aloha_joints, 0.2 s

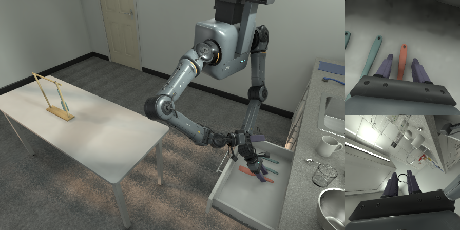R joints 51 71 -114 119 40 19 2, 399 -159 353, 58 82 0, -54 38 -75, 26. L joints 27 -10 -92 40 29 -62 -96, 460 -52 18, 65 23 -73, 33 -94 0, 52. Torso joints 587. Base. Camera 662 -939 1050, -60 51 -62, 65 76 1
[0.470, -0.183, -1.610, 0.701, 0.502, -1.074, -1.675, 0.55, 0.884, 1.245, -1.982, 2.073, 0.696, 0.326, 0.043, 0.28, 0.587, 0.000, 0.000, 0.000]

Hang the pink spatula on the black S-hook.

[0.470, -0.183, -1.610, 0.699, 0.501, -1.073, -1.674, 0.48, 0.885, 1.245, -1.982, 2.073, 0.696, 0.326, 0.043, 0.00, 0.587, 0.000, 0.000, 0.000]
